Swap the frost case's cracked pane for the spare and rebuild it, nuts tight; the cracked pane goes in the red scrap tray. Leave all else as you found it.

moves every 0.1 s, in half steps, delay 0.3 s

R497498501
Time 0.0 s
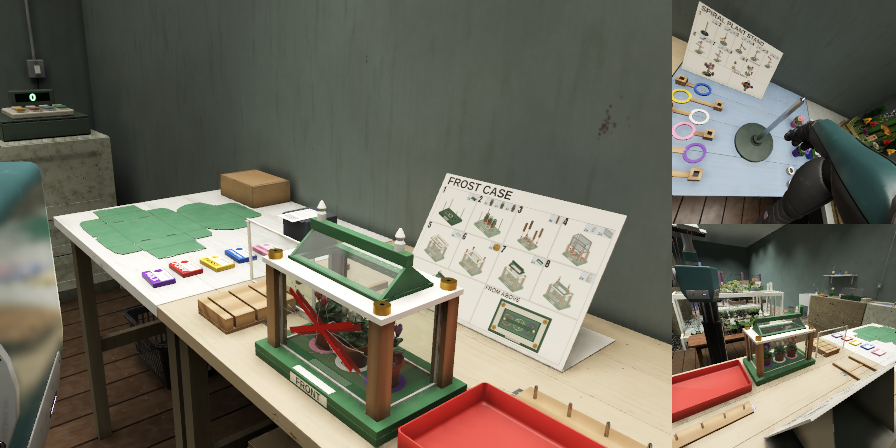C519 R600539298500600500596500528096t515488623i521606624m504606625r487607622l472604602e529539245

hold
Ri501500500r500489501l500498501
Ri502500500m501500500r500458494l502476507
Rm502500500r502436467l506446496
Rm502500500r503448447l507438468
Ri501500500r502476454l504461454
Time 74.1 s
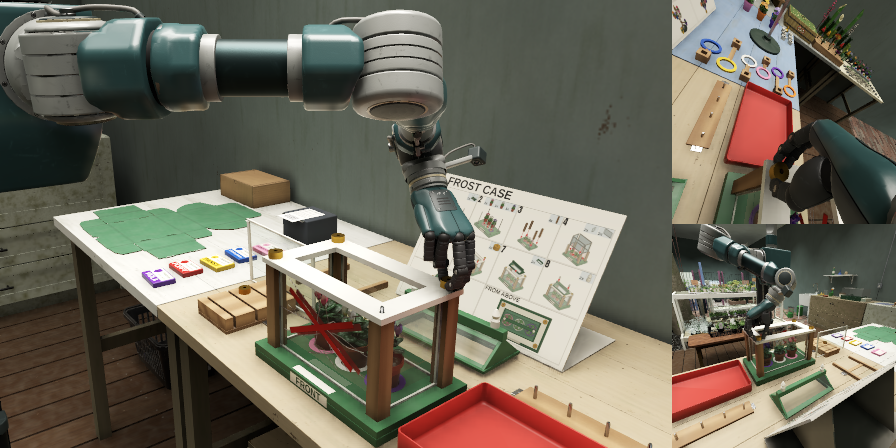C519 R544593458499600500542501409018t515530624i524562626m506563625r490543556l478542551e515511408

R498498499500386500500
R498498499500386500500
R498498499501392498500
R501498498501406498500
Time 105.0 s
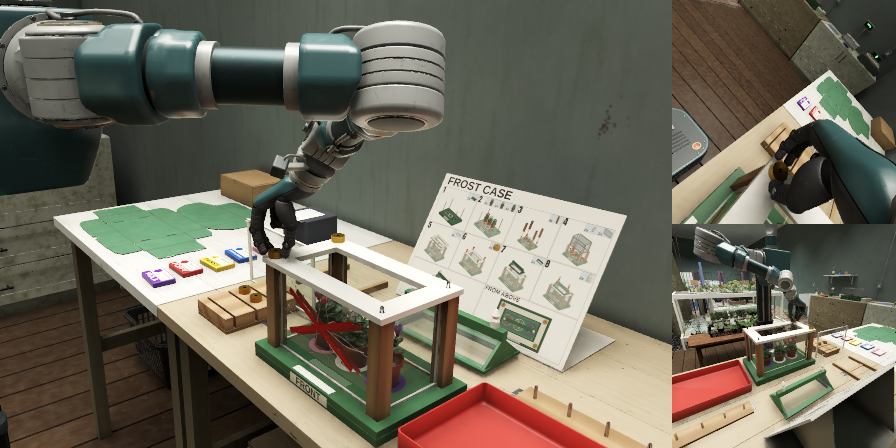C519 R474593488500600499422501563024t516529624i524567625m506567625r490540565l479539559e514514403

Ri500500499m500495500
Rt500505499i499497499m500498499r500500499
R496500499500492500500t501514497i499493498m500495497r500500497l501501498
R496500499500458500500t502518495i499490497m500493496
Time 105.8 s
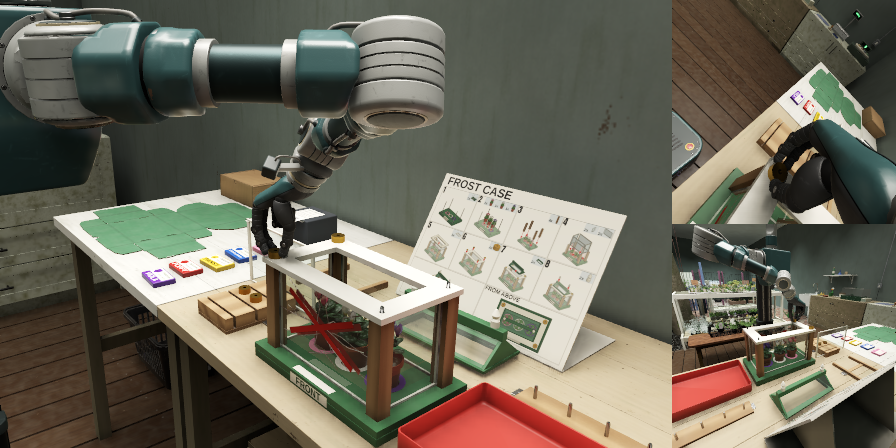C519 R474593488501600500419500558018t515529624i524562625m506562625r490540564l479540558e514514404

R496500499498384499500
R496500499498384499500m500495498r500500497l500501498e481492601
R496498499499386497500e476476597
R496498499499386497500t500511497m500496498r500501497l500501498
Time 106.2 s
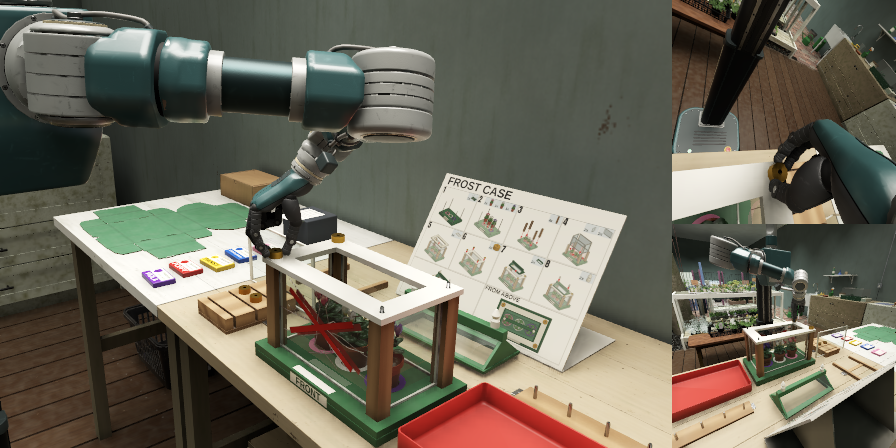C519 R474593488500600501401500483018t515529624i524562625m506561625r490540561l479540556e514521421

R496500499499386497500m500497499l500501498
R496498499499386497500e476478559
R498498499501386498500t499510498r499501499l500501498e473464554
R497500501501386498500
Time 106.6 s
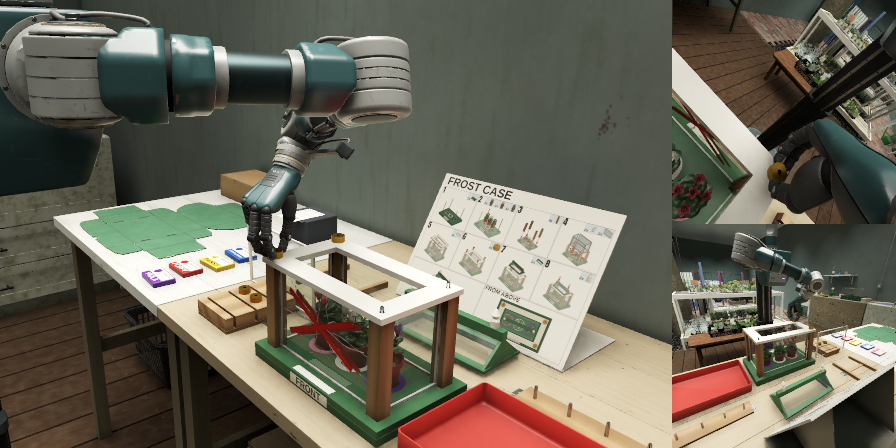C519 R473593488499600501449500414018t516528624i524562625m506561625r490540558l478541553e509518441

R497498501499384497500r499502499
R497500501499384497500
R497500501501386498500e495460503
R497500501500386500500
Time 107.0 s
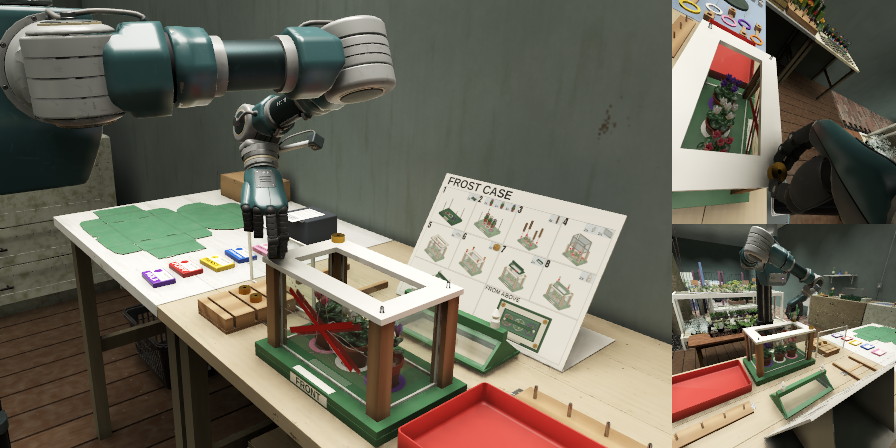C519 R474593488499600500532501405018t516529624i524563625m506561625r490542556l478542551e504512451

R497500501500384500500
R497498503501386498500
R497498503501386498500e513450449
R495500503500386500500e528474417
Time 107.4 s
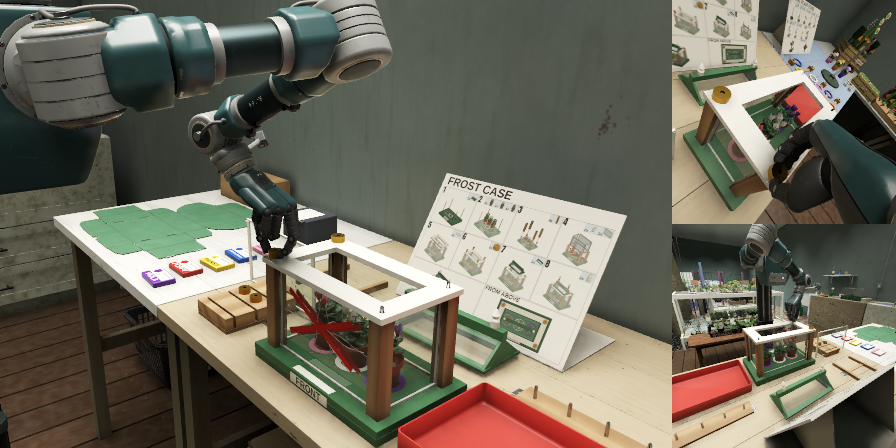C519 R474593488500600499593500462018t515529624i524563625m506562625r490543556l478542551e503504452

R496500501498388499500t500509497i499494498e551524367
R497498501501422498500t501504499i500497499m500498499e541548383
Rt501500500i500501500m500499500e520534441
R495498503500530500500t499499500i500501500m500501500
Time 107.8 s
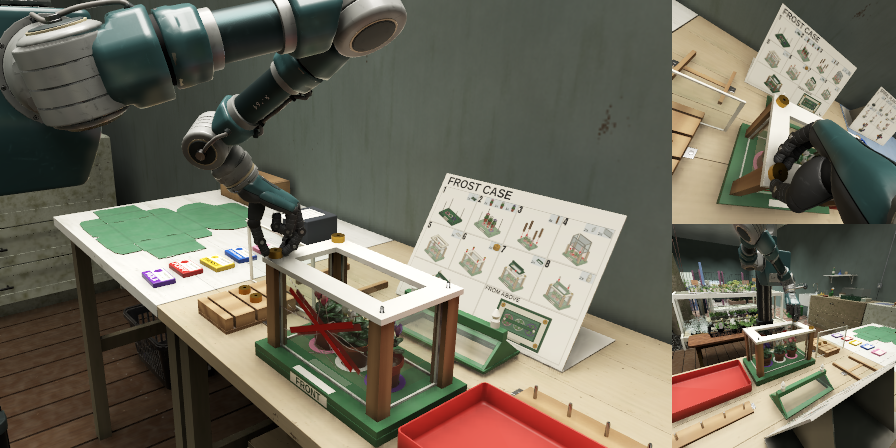C519 R474593488499600499589501546018t514529624i524562625m506562625r490543556l478542551e507495440

R495498503500582500500t499498500i500502500m500502500
R495498503500608500500t500498500i500502500m500503500
R498500499500614500500t501496500i500504500m500504500e478546577
R497500497500616500500i500505500m500506499r500498504l500498503e469506580
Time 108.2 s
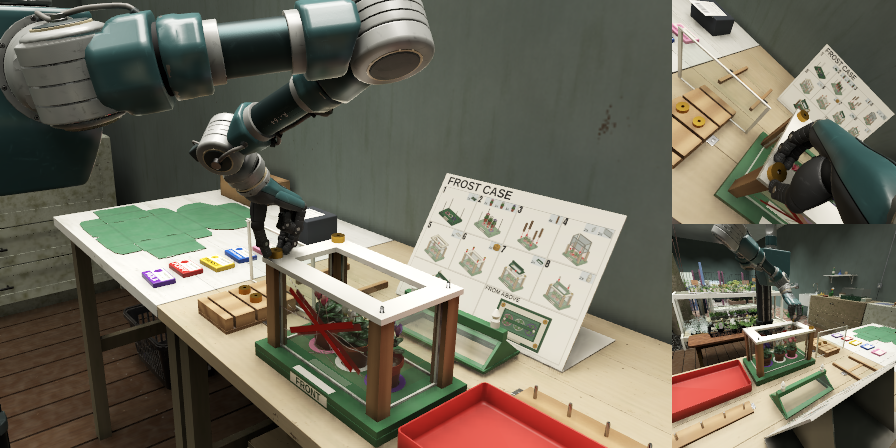C519 R474593488499600500575501566021t515528624i524564625m506562626r490543556l478542551e512503428

R495498496500616500500t500498500m500505499r500499504l501497505e464468577
R496496501500616500500m500503500r500498507l501497505e471484554
R497498501498616499500l501499505e487508527
R499500497498616499500m500499500r500500504e494508513
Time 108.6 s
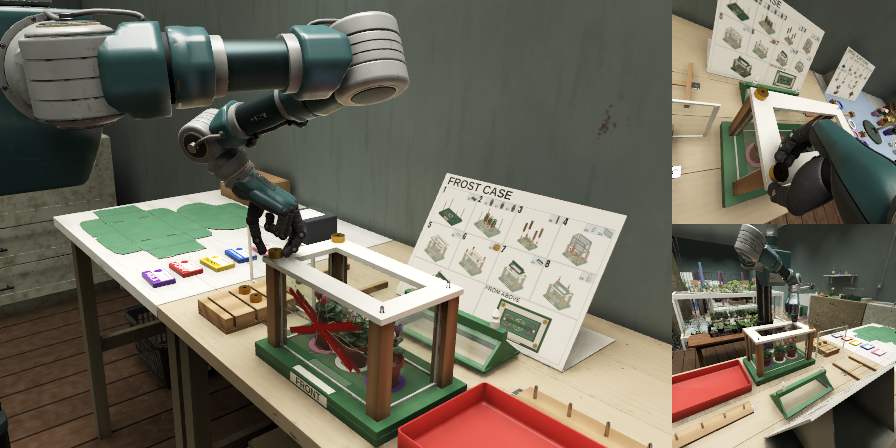C519 R474593488499600500600501491029t515524624i524567625m507567625r490542556l478542551e507511445

R499500497500614500500r500500502l500500503
R496498499500612500500r500500502e510518482
R496498499499612502500
R498498499502614501500r500500502
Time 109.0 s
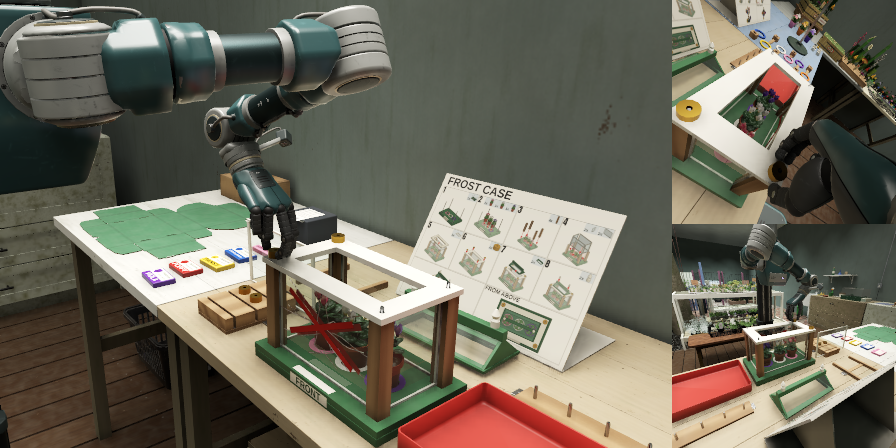C519 R474593488500600500557500418032t515523624i524570625m507570625r490541563l479539558e504509453

R498500499502614501500
R496500499500612500500
R496500499500612500500
R498500499502614501500
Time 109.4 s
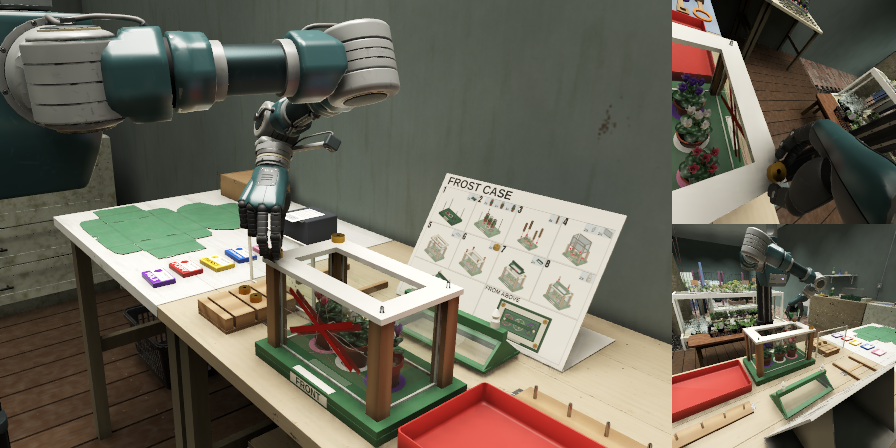C519 R474592488500600500475500403031t515523624i524570625m507570625r490541565l478539559e507514446

R498500499502614501500
R496500499502612501500
R496502499503612499500i500499500
R496502501503608499500t500502500
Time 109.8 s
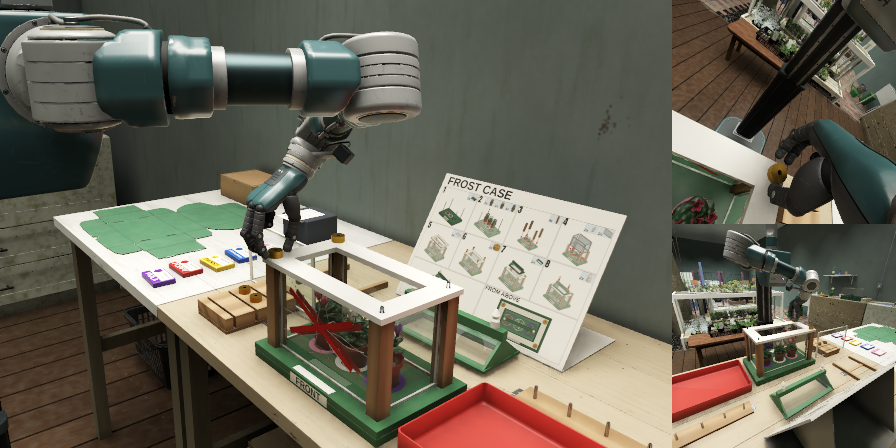C519 R474593488500600500410500456031t515523624i524570625m507570625r490541566l478539559e513517429

R496500501503600499500t501506499i499497499m500498499r500500498l501500499
R494500500502580501500t500503500i500496500m500497500r500499500l501500500
R494500500502542501500t500503500i500495500m500496500
Rt500502501m500497501r500500501
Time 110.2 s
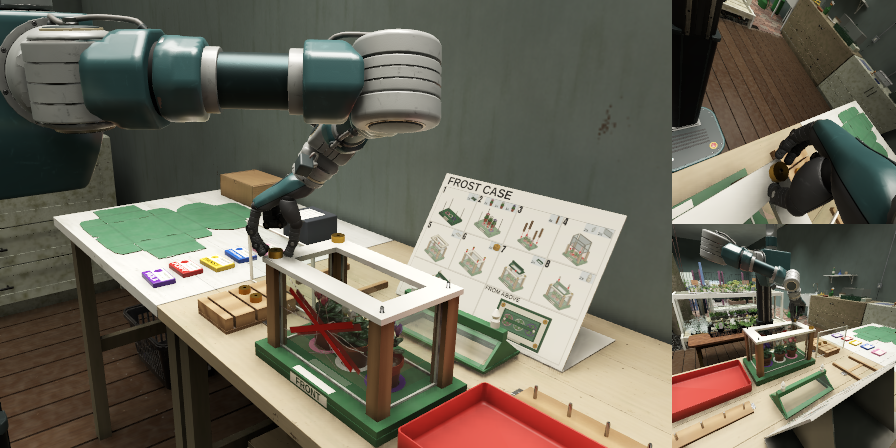C519 R474593488500600499408501538031t515524624i524569625m507570625r490541566l478539559e515516408

R497500501t500503500i500495500m500496500
Rt500501500i500495500m500496500
Rt500499500i499500500m500495500
Rt500502500i499498500m499500500
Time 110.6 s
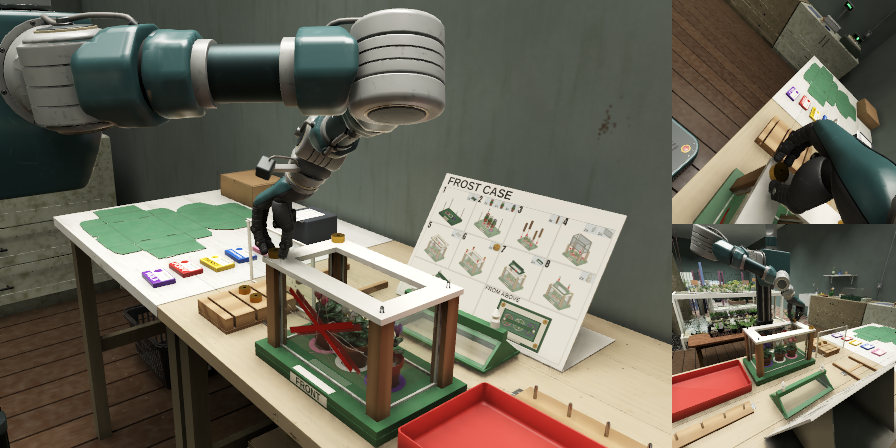C519 R473593488500600500428500569023t515528624i524564625m507566625r490540566l479539559e514512402

R496500499500482500500t500508499i499497499m500499499r500500499l500500499e502524501
R498500499498442499500t501511497i499495498m500498498r500500497l500500497
R498500499498410499500t500509497l501500497
R496500501500394500500t500506498i499494498m500495498r500500497
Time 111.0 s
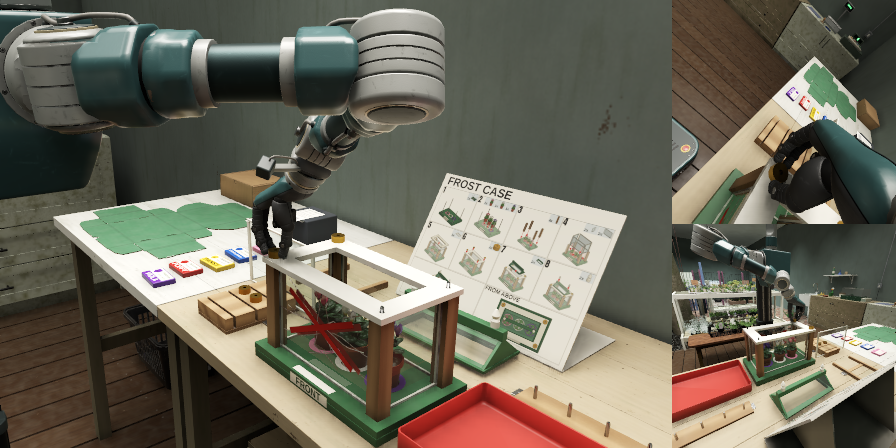C519 R473593488500600500427500569021t515527625i524563626m506563626r490540566l479539559e514512402

R496498501500386500500r500500497l501501497
R496498501500384500500t499507498
R496498501498386499500t499509498r500500497
R496498501499386497500t499511497m500496499r500501497l500500498
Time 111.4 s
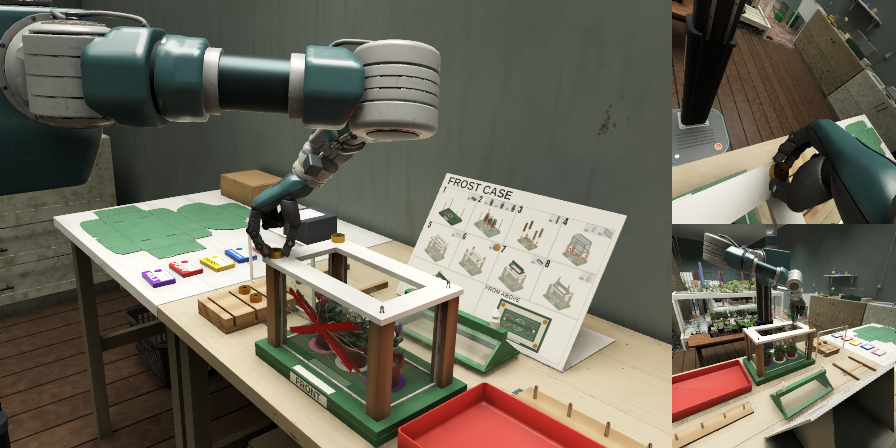C519 R474593488500600500400500507019t516530624i523562625m506564625r490540563l479539556e515519412

R496498501499384497500t499512497l500500498e475478593
R496498501499384497500r500501497l500500498
R496496501499386497500l500501498
R496498501501386498500r500501498e475472555
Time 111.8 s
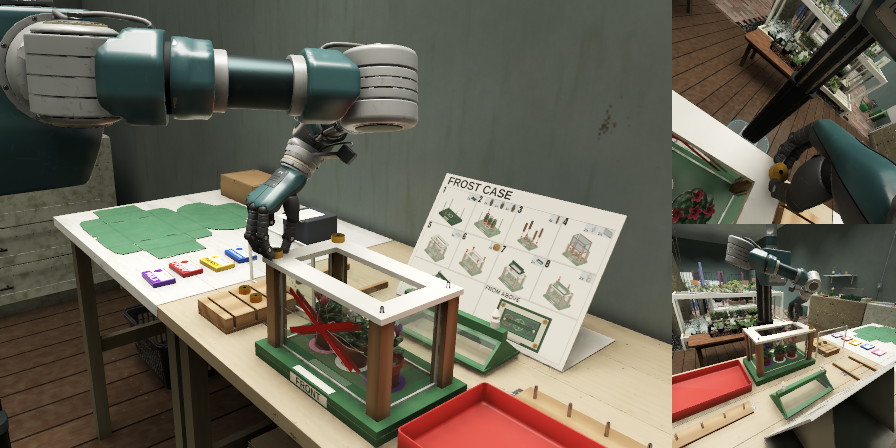C519 R474593488499600500423500437018t516529624i524562625m506563624r490540560l479540554e512520433

R496498501501384498500e476462547
R496498501499384497500
R496498501499384497500t498510497i499494498m500495498r499501499l500501500
R496498501501384498500
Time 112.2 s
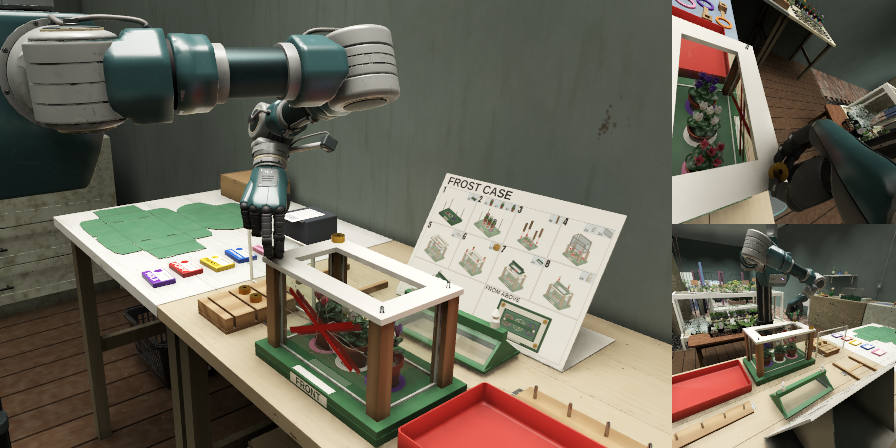C519 R474593488499600500498500400018t516530624i524562625m506563625r490541557l478541551e506515448

R496498501501384498500e497456497
R497498501501386498500
R497498501501386498500
R497496501501384498500
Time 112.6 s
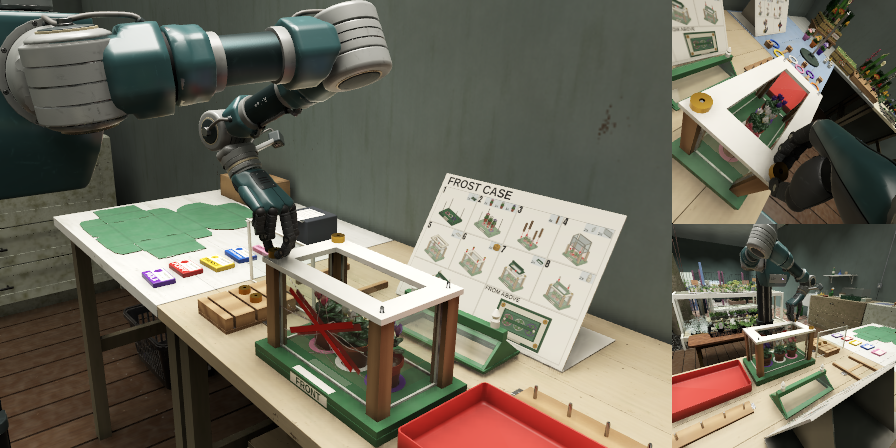C519 R474593488499600499575500433018t516530624i524563625m506563625r490542556l478542551e503508453

R497496501500384500500e517450436
R496498501500386500500e532478405
R496498501500398500500t499508498i500497499m500497499e542514379
R498496499501440498500t500502500i500499500m500499500e530526411
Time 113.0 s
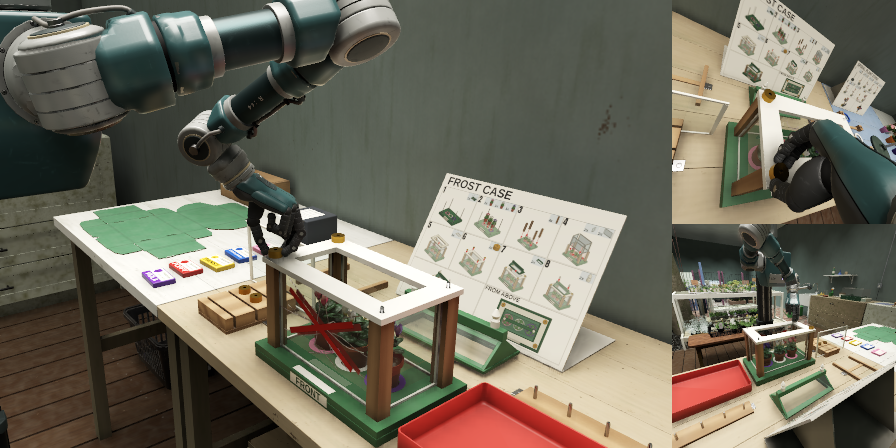C519 R474593488500600499599500513018t515530624i524562625m506563625r489542556l478542551e505499447

R497496501503492499500t500499500i500501500m500501500
R497496503502552501500t500498500i499501500m500502500
R497496503499596502500t500498500i499502500m500502500
R496498501499612502500t500498500i500503500m500503500
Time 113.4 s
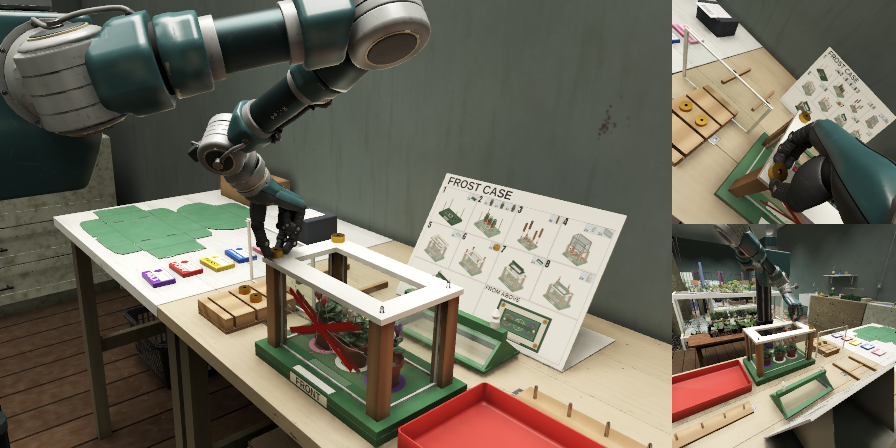C519 R474593488500600500568500573019t515529624i524563625m506564625r489542556l478542551e511498428

R496500499500616500500t500497500i500504500m500504500e480552571
R495502496500616500500t500498500i500504500r500498502l500499501e472516571
R495500496500616500500i500504500m500503500r500498506l501498505e468490563
R496498499498616499500r500500505l500499503
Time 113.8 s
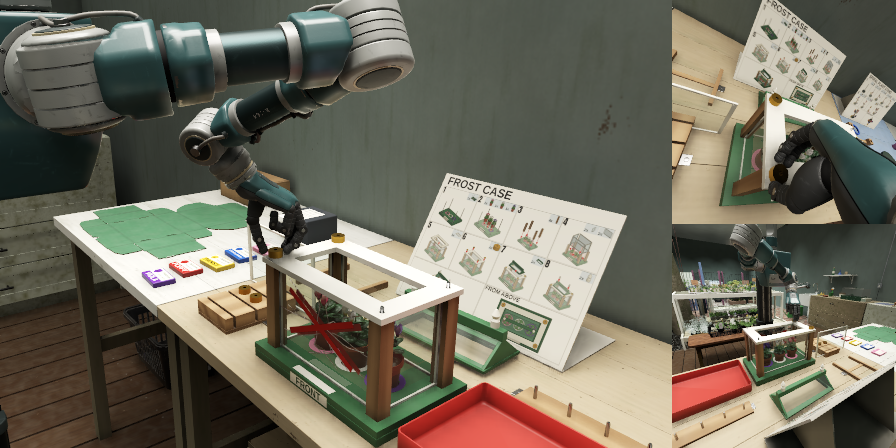C519 R474592489499600500597501525024t515526624i523564625m506566625r489542556l478542551e509506440

R496498499497616501500r500500503l501499506e489506521
R496500499499616502500r500500502e495498509
R497498501500614500500l501499504
R496500499500614500500r500500502
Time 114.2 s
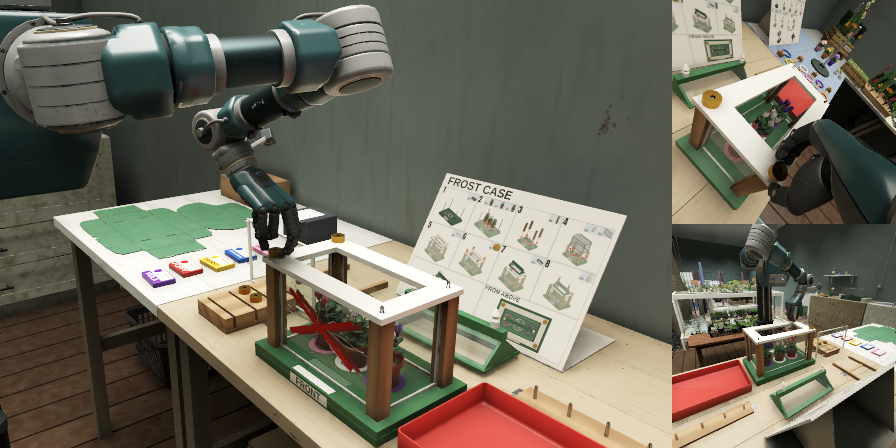C519 R474592488499600500575500434030t515524624i524569625m506570625r490541561l478540555e504509451

R499500497500612500500r500500502
R499500497502612501500r500500502l500500501
R498498499502614501500r500500502
R496500499500614500500
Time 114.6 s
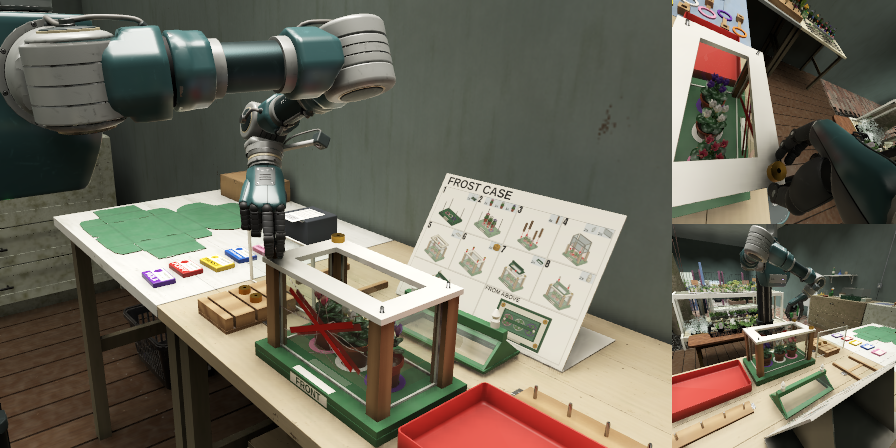C519 R474592488500600500498500400031t515524624i524570625m506570625r490541563l479539559e505512450

R496500499500612500500
R498500499502612501500
R498500499502614501500
R496500499503614499500
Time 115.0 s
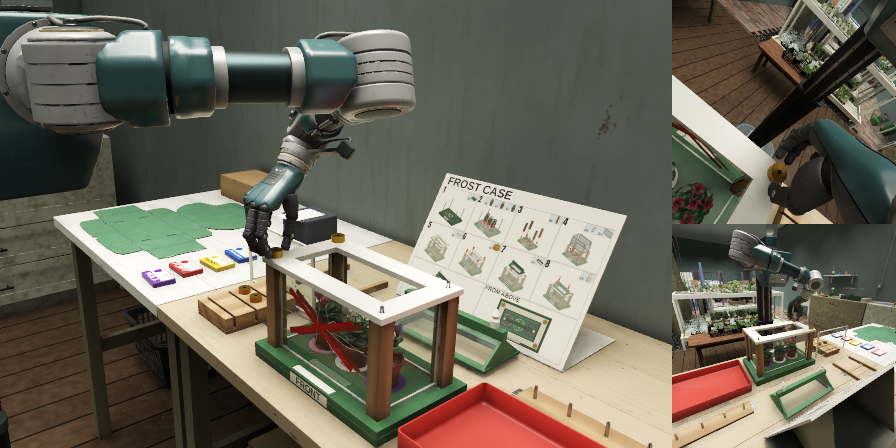C519 R474592488500600500423500436031t515524624i524570625m506570625r490541565l478539560e511516437

R496502499503610499500t500502500i500498500m500498500
R496500501503604499500t501504500
R496502501503596499500t500503500m500498500
R496500501502564501500t500505500i500496500m500495500
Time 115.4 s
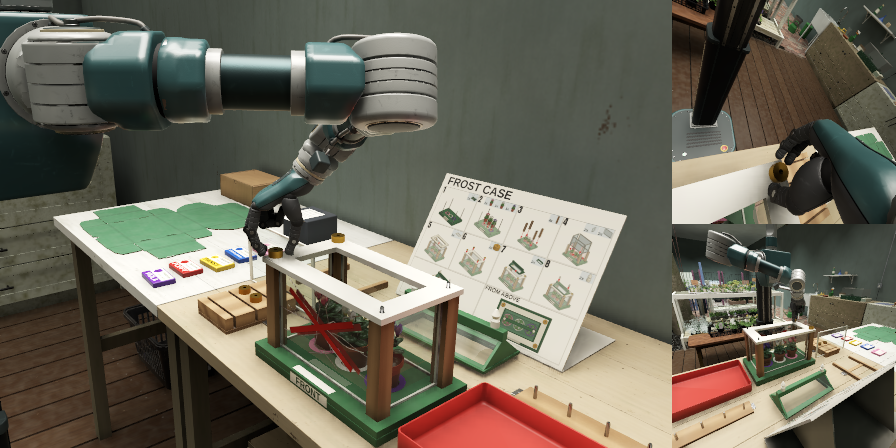C519 R474592488500600500401500517031t515524624i524570625m506570625r490541565l478539560e515517416

R496498501502526501500t500504500i500496500
Rt500504500i500496500m500495500
Rt500499500i500495500m500501500
Rt500503499i500499500m500499499
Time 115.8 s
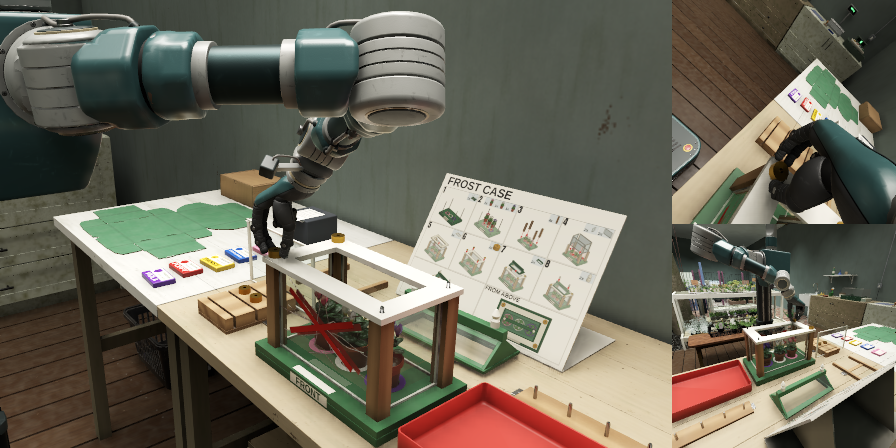C519 R474593488500600500426500567024t515528624i524567625m506567625r490541565l478539560e514513402

Rt500508498i499497499m500497499r500500498l501500498
R496500499500498500500t501510498m500495499r500500497
R496500501498468499500t500505499i499498499m500497499l501500497e503526511
R496500501498426499500t501506499i500497499r500500497
R496500501498400499500t500507498i500496499m500496498r500500497l501500498
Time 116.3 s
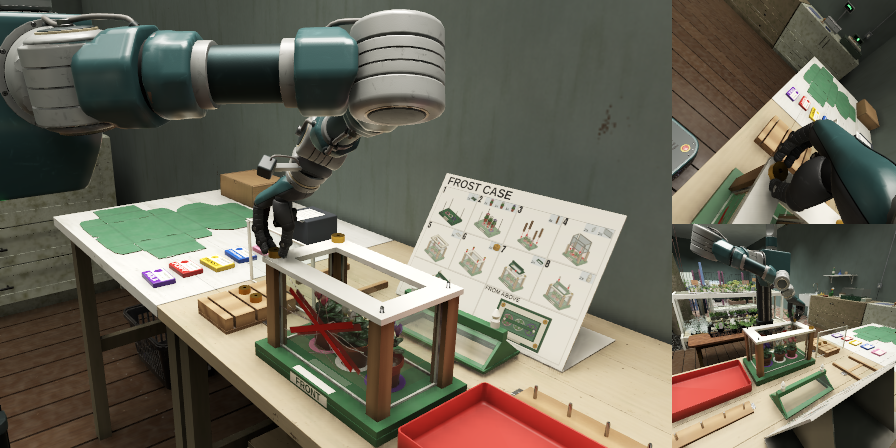C519 R474592488500600500427500569021t515529624i524564626m506565625r490541565l478539560e514512401

R496500501500390500500l501500498
R494500498500386500500t500508498i499496499r500501497l500500498
R494498498498386499500t500510497i499496499m500495499l500500498
R494498498498386499500t500511497i499496499r500501497l500500498
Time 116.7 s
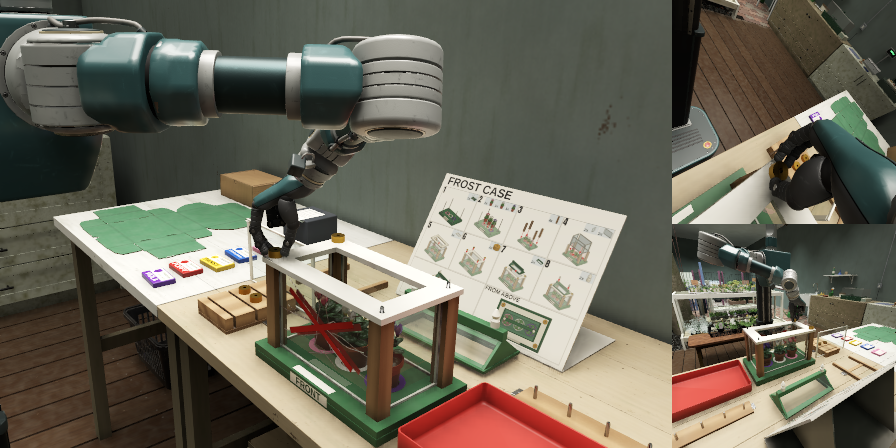C519 R474593488501600500404501529019t516531624i524564625m506565625r490540561l479539556e515518410

R494500498498384499500r500501497l500501498e476484597
R494498498499384497500l500501498
R496498499499384497500
R496500499499386497500e475480563
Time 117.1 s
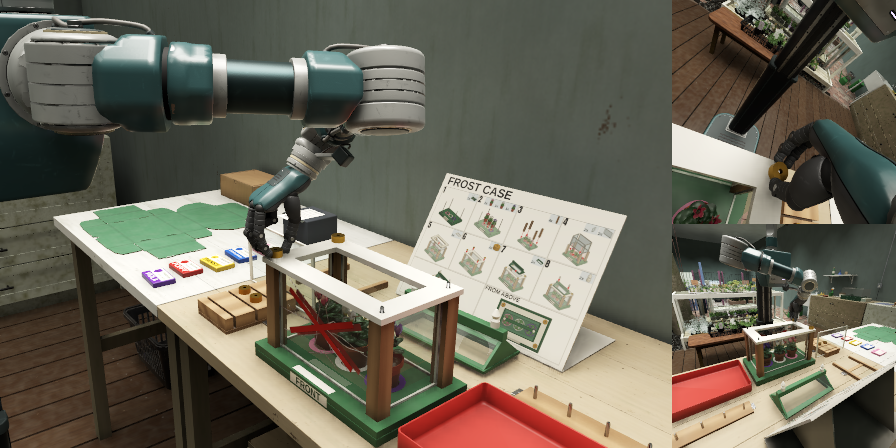C519 R474593488499600501415500447018t516530624i524563625m506564625r490541559l479539554e513520430

R496498499499386497500t499512496r500501499l500501499e473462556
R496498499501384498500
R496498499501384498500e482462528
R498498499501384498500
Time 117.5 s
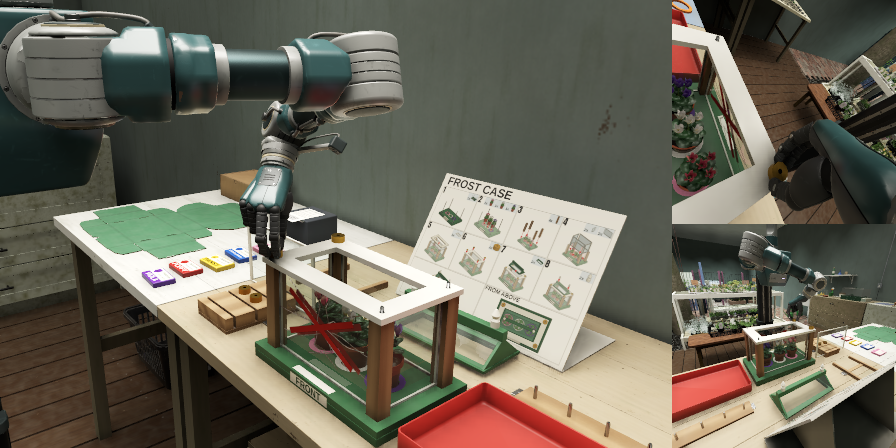C519 R474593488499600500485500401018t516530624i524563625m506563625r490542556l478540552e507516446

R498498499501384496500
R498498499501386496500t497511497m500496498
R497498501501386498500
R499498502501384498500
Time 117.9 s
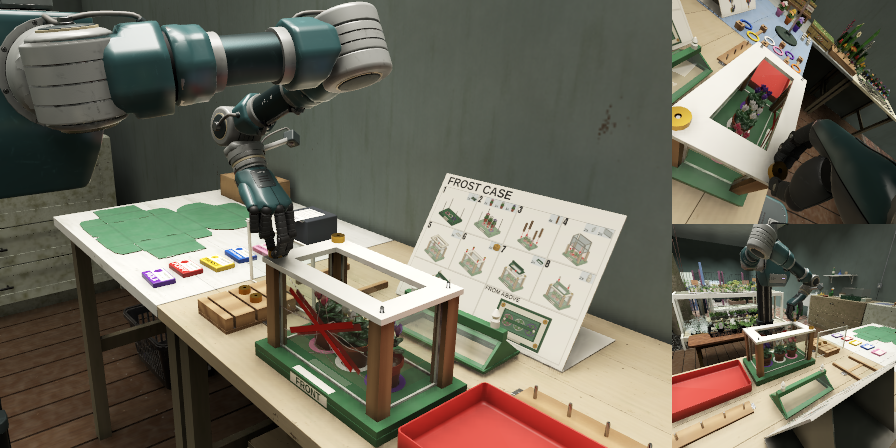C519 R474593488499600500566501425018t517531624i524564625m506563625r490543556l478541551e503507453

R499498502501384498500e513450448
R498498499498386499500e524464422
R498498499498386499500e542504379
R500498500501412498500t500506498i500498499m500498499e541518385
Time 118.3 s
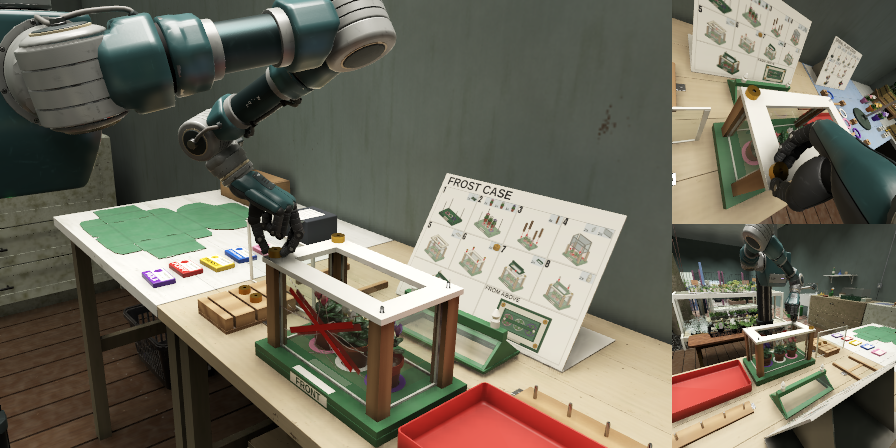C519 R474593488500600500600500490018t515531624i524564625m506564625r490543556l478541551e504500448

R500498500503460499500t501500500i500501500m500499500e521514437
R499498504502518501500t499499500m500501500
R497496503502574501500t498498500i499501500m500502500
R497496501502606501500t499499500i500502500m500503500
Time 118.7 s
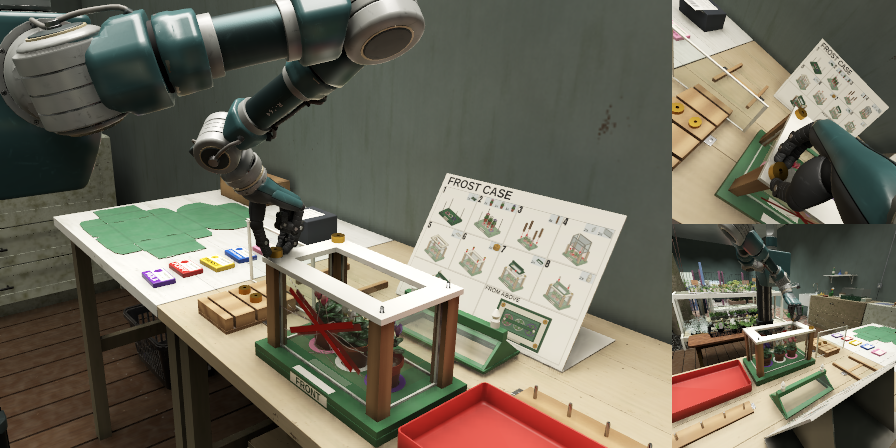C519 R474593488500600499570501572019t515530624i524564625m506564625r490543556l478541551e511497429

R496498501502614501500t500498500i500503500m500504500
R496500501499614502500t501497500i500504500m500504500e477534570
R494500498499616502500e468496570
R494498498500616500500r500500503l500500503e474490552
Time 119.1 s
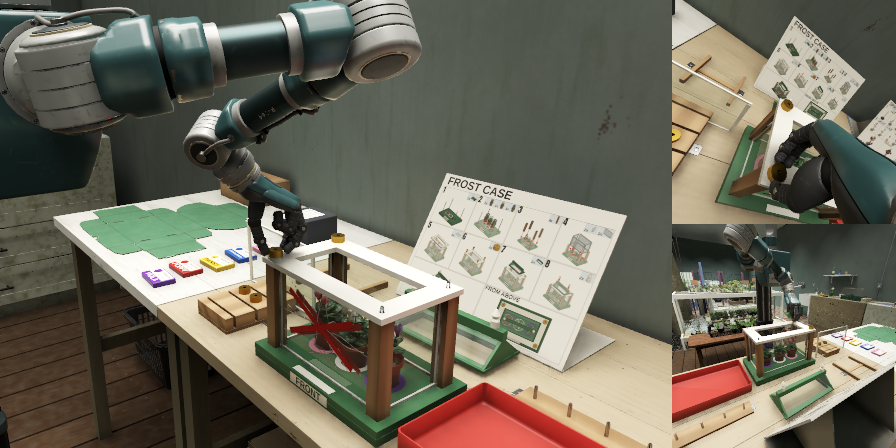C519 R474592488500600500593500537024t513527624i523565625m506566625r490543556l478541551e510505437

R496498499500616500500i500501500r500499504l500499503
R498500499500616500500r500498507l501498506e494504513
R498500499500614500500r500499504l501499503
R497498501502614501500r500500504l500500503e509516486
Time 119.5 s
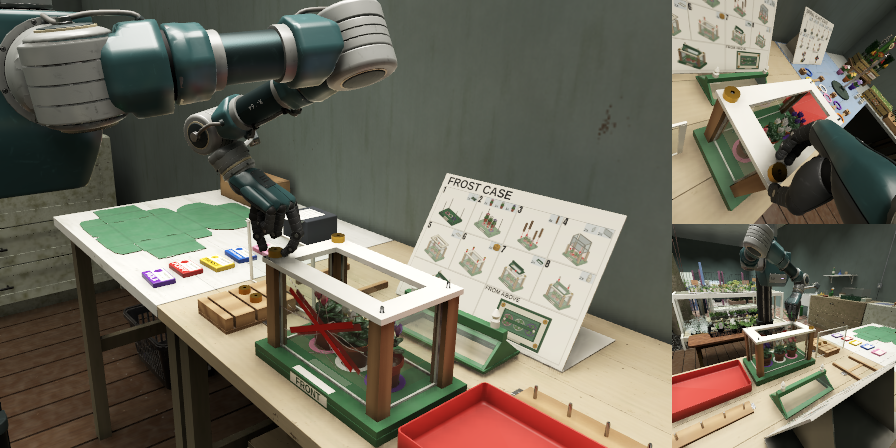C519 R474592488500600500589500454030t514524624i523569625m506569625r490543556l478541552e504507451

R498500499501614503500r500500502l500500502
R498500499501612503500t501500500r500500502
R498500499500612500500r500500502
R498500499500614500500r500500502l501500501
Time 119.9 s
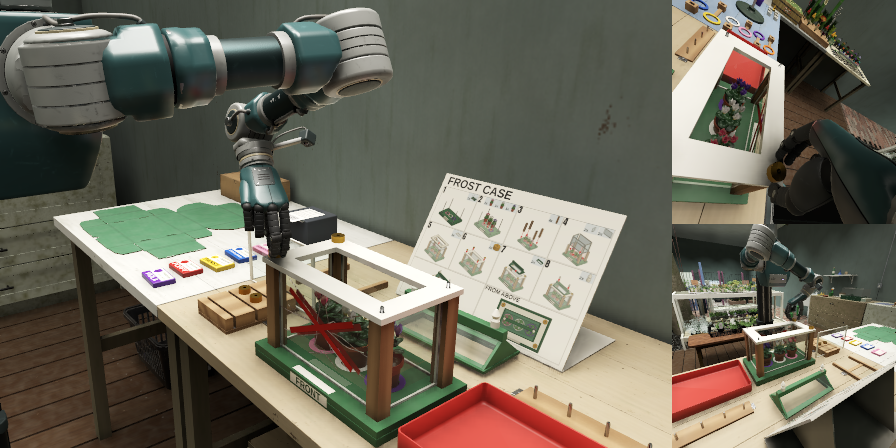C519 R474592488500600500522500402031t514524624i523569625m506570625r490541562l478540557e504510451

R496500499502614501500
R496500499502612501500r500499501
R498500499502612501500l500499501
R498500499502614501500
